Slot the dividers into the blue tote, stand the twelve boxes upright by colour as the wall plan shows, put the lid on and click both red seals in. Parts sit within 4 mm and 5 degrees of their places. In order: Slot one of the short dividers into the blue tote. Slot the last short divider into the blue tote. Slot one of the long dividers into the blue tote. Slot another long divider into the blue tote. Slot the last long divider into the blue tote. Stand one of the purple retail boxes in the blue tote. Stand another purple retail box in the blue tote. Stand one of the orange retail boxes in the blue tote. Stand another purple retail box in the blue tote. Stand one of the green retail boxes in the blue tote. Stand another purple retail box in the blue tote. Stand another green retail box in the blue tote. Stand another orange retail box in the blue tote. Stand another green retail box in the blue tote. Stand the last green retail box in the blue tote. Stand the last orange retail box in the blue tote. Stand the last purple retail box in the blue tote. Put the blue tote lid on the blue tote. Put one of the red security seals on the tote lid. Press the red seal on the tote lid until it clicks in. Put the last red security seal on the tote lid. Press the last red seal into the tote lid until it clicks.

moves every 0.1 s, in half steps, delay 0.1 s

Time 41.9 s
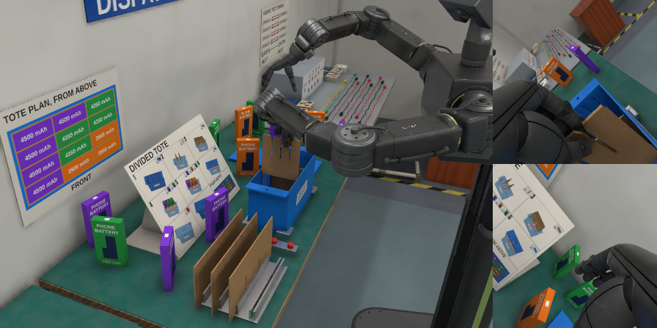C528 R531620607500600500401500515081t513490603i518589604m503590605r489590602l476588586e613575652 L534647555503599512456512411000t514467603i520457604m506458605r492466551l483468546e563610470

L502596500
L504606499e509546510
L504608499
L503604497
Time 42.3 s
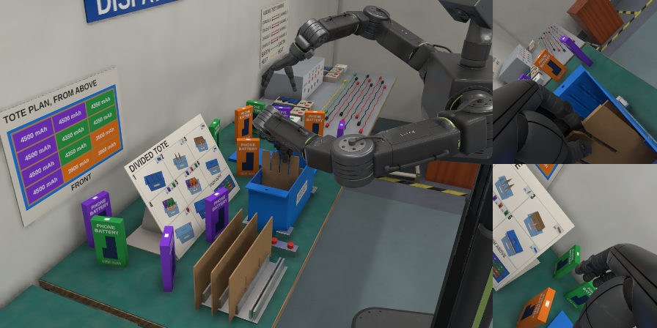C528 R531620607500600500401500515081t513490603i518589604m503590605r489590602l476588586e613575652 L534663555504599512456513411000t514467603i520457604m506458605r492466551l483468546e564618471

L501590498
L503572497
L502550500
hold
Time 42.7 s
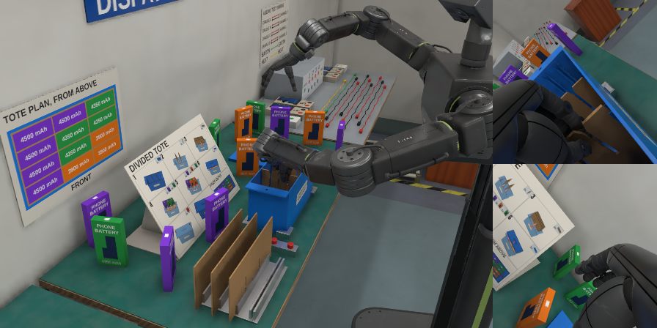C528 R531620607500600500401500515081t513490603i518589604m503590605r489590602l476588586e613575652 L534677555504599512456513411000t514467603i520457604m506458605r492466551l483468546e566625474

hold
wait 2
Lt502479490i497509496m498512493l499500500
L502496500t501493498i499503499m499504498l499500500
Lt500501500i500499500m500499500l501500500
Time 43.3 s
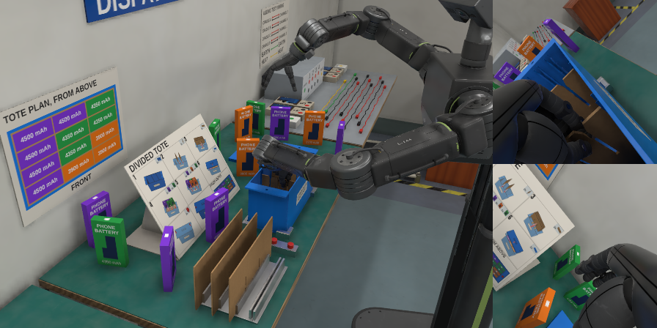C528 R531620607500600500401500515081t513490603i518589604m503590605r489590602l476588586e613575652 L534680555503599512456512411000t514467604i520457605m506457605r492466551l482468546e566626474

Lt500501500i500499500m500499500l501500500
Lt500501500i500498500m500498500
L503496497t500501500i500498500m500498500
L503488497t500505500i500494500m500493500r500500501l500500501
L504476499t499506500i500494500m500493500r500500502l500500502
